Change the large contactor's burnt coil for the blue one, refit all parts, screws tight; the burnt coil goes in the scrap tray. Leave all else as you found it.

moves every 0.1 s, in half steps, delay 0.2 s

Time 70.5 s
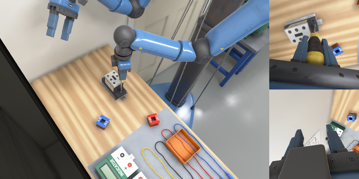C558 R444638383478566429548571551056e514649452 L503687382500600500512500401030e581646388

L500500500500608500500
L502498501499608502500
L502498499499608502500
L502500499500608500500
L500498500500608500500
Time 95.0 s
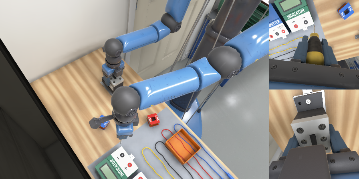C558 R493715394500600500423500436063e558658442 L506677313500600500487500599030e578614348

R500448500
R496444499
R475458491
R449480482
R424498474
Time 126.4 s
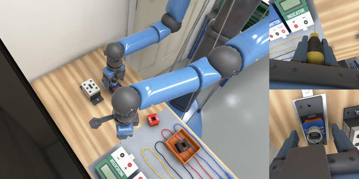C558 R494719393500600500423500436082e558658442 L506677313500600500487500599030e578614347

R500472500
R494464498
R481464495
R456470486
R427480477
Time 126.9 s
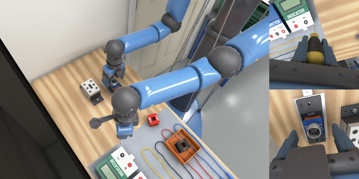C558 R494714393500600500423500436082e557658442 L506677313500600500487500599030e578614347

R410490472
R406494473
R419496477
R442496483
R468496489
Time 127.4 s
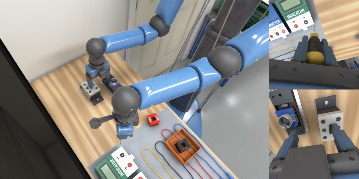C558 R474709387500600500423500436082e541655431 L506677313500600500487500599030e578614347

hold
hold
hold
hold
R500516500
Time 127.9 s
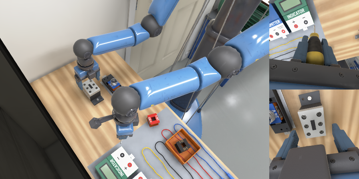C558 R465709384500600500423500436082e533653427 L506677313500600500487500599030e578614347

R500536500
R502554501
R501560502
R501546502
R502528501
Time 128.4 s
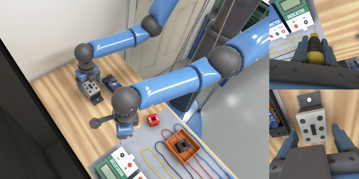C558 R466718384500600500423500436082e533653427 L506677313500600500487500599030e578614347

R502514501
R500502500
hold
hold
R502500501500500500460
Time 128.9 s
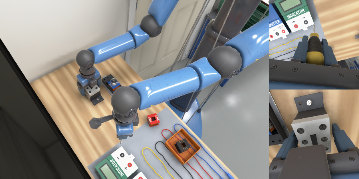C558 R466724384500600500423500436082e533652426 L506677313500600500487500599030e578614347

R502500501500500500460
R500500500500500500460
hold
R500498500500500500460
R502498501500500500490
R502498501500500500490
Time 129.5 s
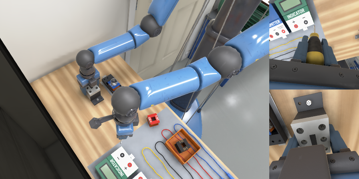C558 R466724384500600500423500436062e533652426 L506677313500600500487500599030e578614347

R500490500500500500490
R500480500
R502462501
R507444504
R525430509
R543428516
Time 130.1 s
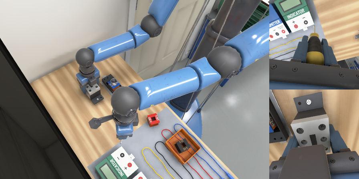C558 R466718384500600500423500436063e534653427 L506677313500600500487500599030e578614347

R562442524
R577458529
R585472531
R583482530
R562496523
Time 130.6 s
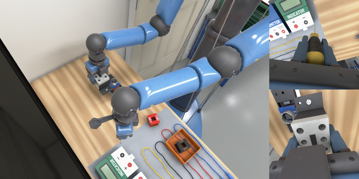C558 R479704389499600500423499436063e545656434 L506677313500600500487500599030e578614347

R536506513
R515506506
R504500501
hold
hold
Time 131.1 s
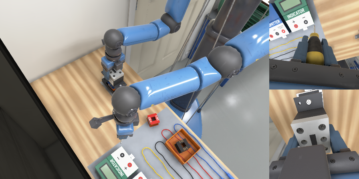C558 R493703394500600500423500436063e557658441 L506677313500600500487500599030e578614347

R502500501
R504512501
R506526500
R504540499
R500546500
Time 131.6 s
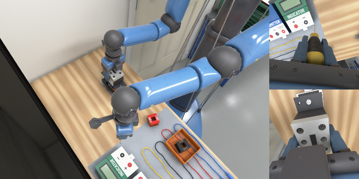C558 R493706394500600500423500436063e557658442 L506677313500600500487500599030e578614347

R500538500
R502524501
R502514501
R502512501
R502506501
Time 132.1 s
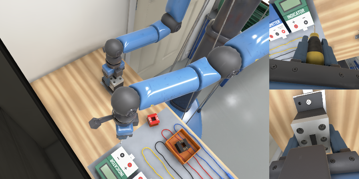C558 R494716394500600500423500436063e558658442 L506677313500600500487500599030e578614347

hold
hold
R502504501500500500514
hold
hold
hold
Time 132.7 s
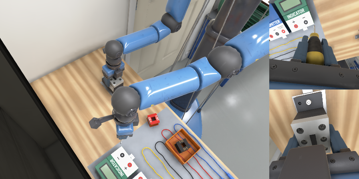C558 R493717394500600500423500436063e558658442 L506677313500600500487500599030e578614347

R500496500
R500480500
R500458500
R499436496498508499500
R495422486494522500500
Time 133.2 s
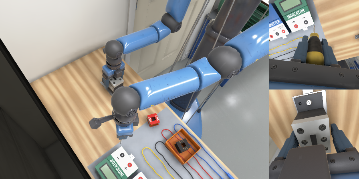C558 R494716394500600500423500436077e558658442 L506677313500600500487500599030e578614347

R486416465484546500500
R477416446476570496500
R474418435473586491500
R472420435471594486500
R473424437468594481500
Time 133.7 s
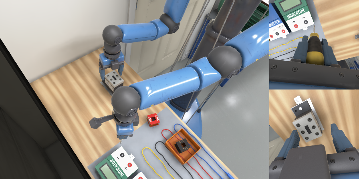C558 R490693385498599487403495474077e552658437 L506677313500600500487500599030e578614347

R474426440467594477500
R476428442466592471500
R476428442464590466500
R476428442465586462500
R476428440464584455500
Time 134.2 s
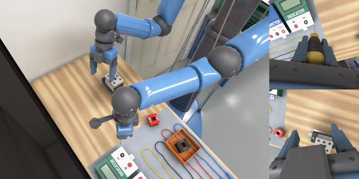C558 R483674369495592462416517552077e544656432 L506677313500600500487500599030e578614347

R476424440463582451500
R474420440464578447500
R473416437465570445500
R473418437466560448500
R480436449475544460500
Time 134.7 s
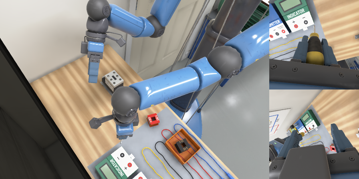C558 R476653352492578438491562578077e535653426 L506677313500600500487500599030e578614347

R486456467484526475500
R494478484493512488500
hold
hold
R501498502
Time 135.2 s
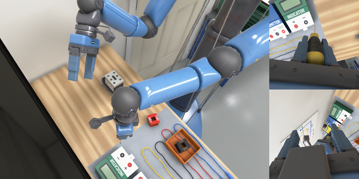C558 R471638341490567426538571559077e527649420 L506677313500600500487500599030e578614347

B500499499
B499493491
B497482477
R495500505498500499500 B494471463
R488502513 B493464455
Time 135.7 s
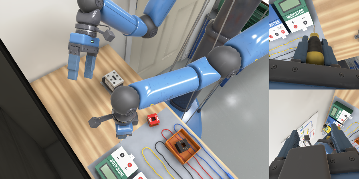C558 R470638342489567427539571559077e526649422 L504677314500600500488500599030e576614349

B493464455
B494470462
B496481476
hold
hold
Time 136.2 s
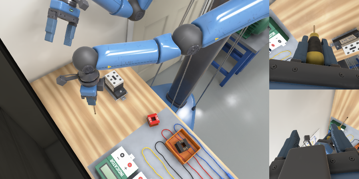C558 R444639382478566428548571551077e515649449 L474677348501600499503501600030e552614369

hold
hold
hold
hold
hold
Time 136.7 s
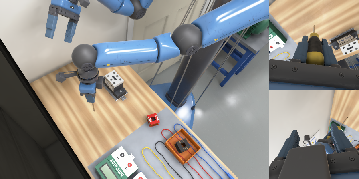C558 R446638380477567429548571552077e514649451 L476677347500600501504499600030e551614370

hold
hold
hold
L516502510 B500500500
L526506534500502500500
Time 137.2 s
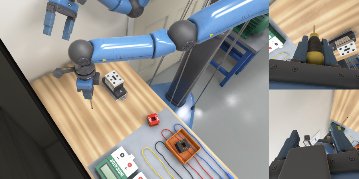C558 R444638384477566429548571551077e514649452 L473677350500600500505500600030e550614371

L545510557498506499500
L561512574498508499500
L573514577500510500500
L574514573502510501500
L574516571502510499500
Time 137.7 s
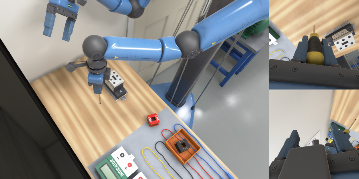C558 R443638384477566429548571551077e514649452 L485679363500600499509501600030e565634380

L569516570501508498500
L551512557500506500500
L535508540
L517504521501502498500
hold
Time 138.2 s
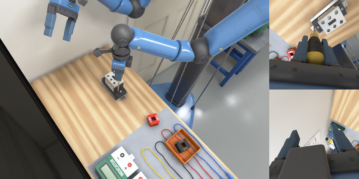C558 R444638383477567429548571551077e514649452 L502683379499600500516501599030e579645387

L500500500
hold
hold
hold
L500510500
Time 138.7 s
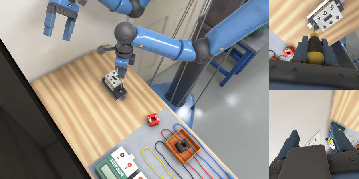C558 R444638384477567429548571551077e514649452 L504683382500600500517500599030e581646388

L500522500
L500522500500502500500
L500516500500510500500
L500508500500546500500
L500504500500586500500
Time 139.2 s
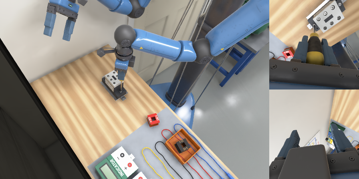C558 R444638384477566429548571551077e514649452 L504687382500600500518500598030e581647388

L500504500500604500500
L500504500500608500500
L500504500501608498500
L500504500501608498500
L502504501500608500500
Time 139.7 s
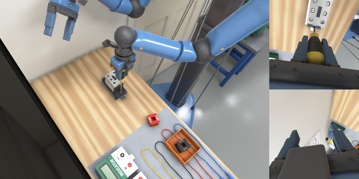C558 R444638384477566429548571551077e514649452 L503688382499600500580501559030e581647388

L502504501500608500500
L501504502500608500500
L501504502501608498500
L502504501501608498500
L502504501501608498500
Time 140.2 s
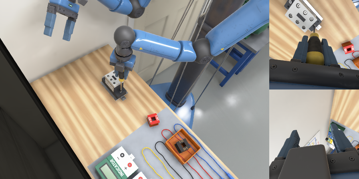C558 R444638384477566429548571551077e514649452 L503688382500600500588500453030e581646388

L502504501500608500500
L502504501500608500500
L502504501500608500500
L502504501500608500500
L502504501500608500500
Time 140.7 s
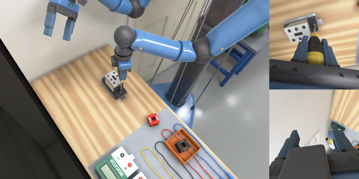C558 R444638384477566429548571551077e514649452 L503688382500600500515500401030e581647388

L502504501500608500500
L502504499500610500500
L502504499500608500500
L502504499498608499500
L502504501498608499500
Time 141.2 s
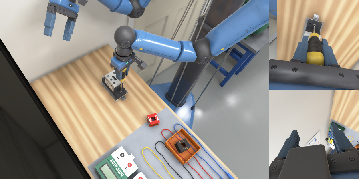C558 R444638384477566429548571551077e514649452 L504688382500600500423500436030e581647388

L501504498500608500500
L501504498500608500500
L501504498500608500500
L500504500500608500500
L500504500500608500500
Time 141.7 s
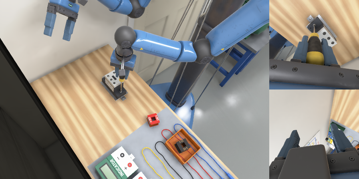C558 R444638384477566429548571551077e514649452 L504688382500600500405500533030e582647388

L500504500500602500500
L500504500500562500500
L500504500500522500500
hold
hold
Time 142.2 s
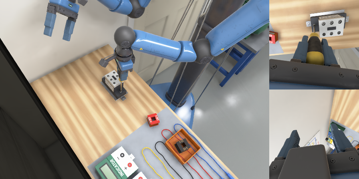C558 R444638384477566429548571551077e514649452 L504688382500600500464500593030e581647388

L502498499
L502494499500492500500
L500494500500454500500
L500496500500414500500
L501498502500396500500
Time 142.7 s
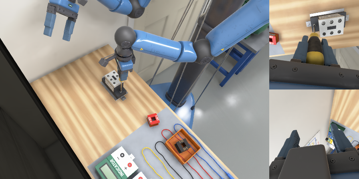C558 R444638384477567429548571551077e514649452 L504687382500600500459500591030e582647388

L501498502500392500500
L502498501500392500500
L500498500500392500500
L499500502501392498500
L499500502501392498500
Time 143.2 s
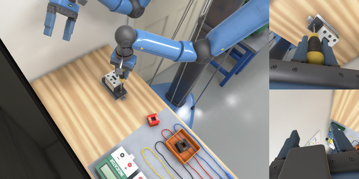C558 R444638384477566429548571551077e514649452 L504687382499600500403499525030e582647388

L500498500500392500500
L500498500500392500500
L499498502500392500500
L499498502500392500500
L500500500500392500500
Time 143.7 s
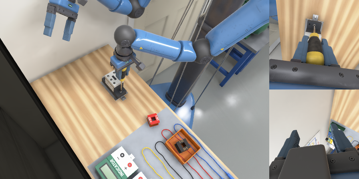C558 R444638384477566429548571551077e514649452 L504687382500600500437500422030e581647388

L500500500500392500500
L500500500500392500500
L500498500500392500500
L500498500500392500500
L500498500500392500500
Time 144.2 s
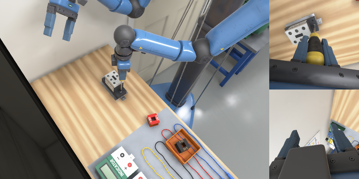C558 R444638384477566429548571551077e514649452 L503687382500600500535500406030e581646388

L501500498500392500500
L501500498500392500500
L500500500500392500500
L500498500500392500500
L500498500500392500500
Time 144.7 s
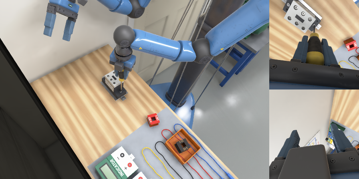C558 R444638384477566429548571551077e514649452 L503687382500600500596500472030e581646388

L501500498500398500500
L502506499500438500500
L502510501500488500500
L502508501500544500500
L501508502500588500500
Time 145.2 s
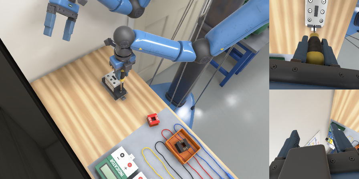C558 R444638384477566429548571551077e514649452 L503688382500600500582500558030e581646388

L499506502500606500500
L499506502500610500500
L502506501500610500500
L502506501500610500500
L502506501501610498500
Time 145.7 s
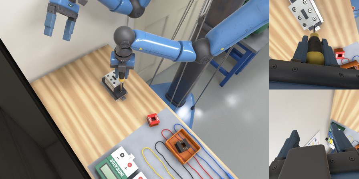C558 R444638384477566429548571551077e514649452 L503688382500600500599500487030e581646388

L502506501501610498500
L502506501500610500500
L502506501500610500500
L502506501500610500500
L502506501500612500500
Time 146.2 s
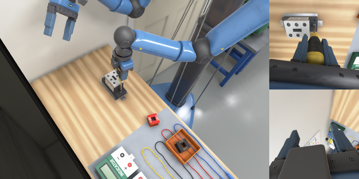C558 R444638384477566429548571551077e514649452 L503688382500600500530500404030e581647388

L502506501498610499500
L502506501498610499500
L502506499500610500500
L502506499500610500500
L502506499500612500500
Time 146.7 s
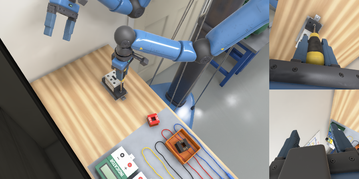C558 R444638384477566429548571551077e514649452 L504688382500600500440500420030e581647388

L502506499498610499500
L502506499498610499500
L501506498498610499500
L501506498500610500500
L501506498500610500500
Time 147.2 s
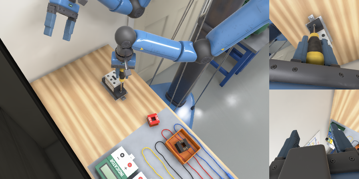C558 R444638384477566429548571551077e514649452 L504688382499600500401499511030e582647388

L501506498498610499500
L501506498498604499500
L501506498500564500500
L501506498500522500500
L500506500
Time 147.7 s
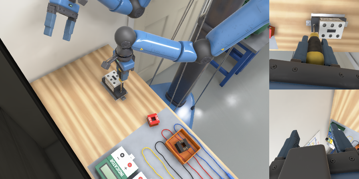C558 R444638384477566429548571551077e514649452 L504688382499600500462500592030e582647388

hold
L500504500
L500500500
L500494500500494500500
L500494500500456500500
L500496500500414500500
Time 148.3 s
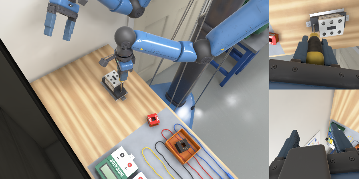C558 R444638384477566429548571551077e514649452 L504688382500600500465500594030e582647388

L501498502500396500500
L501498502500392500500
L502498501500392500500
L500498500501392498500
L499498502501392498500
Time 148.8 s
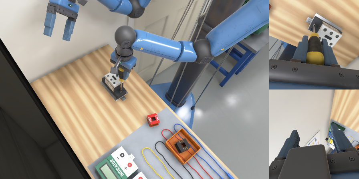C558 R444638384477566429548571551077e514649452 L504687382499600500410499545030e582647388

L499498502500392500500
L500500500500392500500
L500500500500392500500
L499498502500392500500
L499498502500392500500
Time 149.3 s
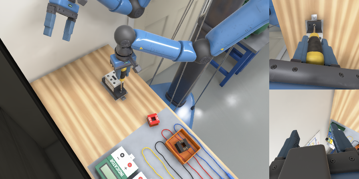C558 R444638384477566429548571551077e514649452 L504687382500600500416500445030e581647388

L500500500500392500500
L500500500500392500500
L500500500500392500500
L500498500500392500500
L500498500500392500500
